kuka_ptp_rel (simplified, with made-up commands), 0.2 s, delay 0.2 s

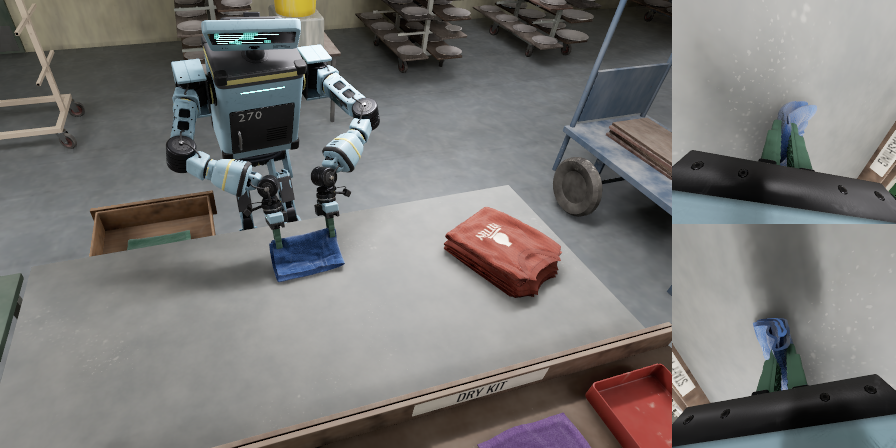R joints 96 21 -99 81 57 -66 -17, 607 -102 886, 43 -2 -90, -90 5 -43, 9. L joints 102 18 -109 77 65 -57 -22, 618 91 885, 43 -2 -90, 90 -5 43, 9. Torso joints 478. Base. Camera 1744 -383 2004, -69 30 -66, 38 93 3

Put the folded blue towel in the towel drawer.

R: PTP_REL {A1 1.33, A2 -0.91, A3 2.18, A4 -3.77, A5 6.47, A6 -3.49, A7 -6.01}
R: GRIP(5.4)
L: PTP_REL {A1 1.02, A2 -1.32, A3 2.44, A4 -4.03, A5 6.55, A6 -4.86, A7 -5.64}
L: GRIP(4.6)
